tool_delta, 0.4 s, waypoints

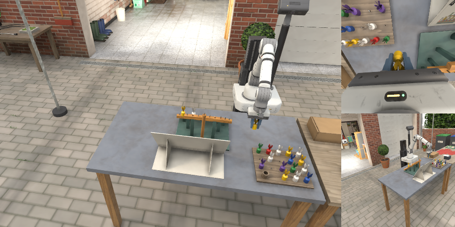R 485 921 1036, 1 100 0, -99 1 16, 25. Base. Camera 1126, -1 62 78, 100 1 0

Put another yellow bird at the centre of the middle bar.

R436638474500500500492 B500500500
